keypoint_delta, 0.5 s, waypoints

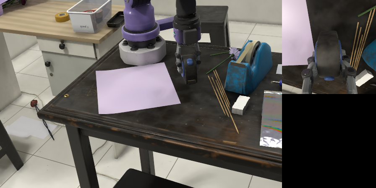R 79 505 936, 0 100 0, 99 0 13, 31. Camera 572, -5 53 85, 100 10 0

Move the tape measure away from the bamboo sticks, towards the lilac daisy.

R493504504511499500489499497
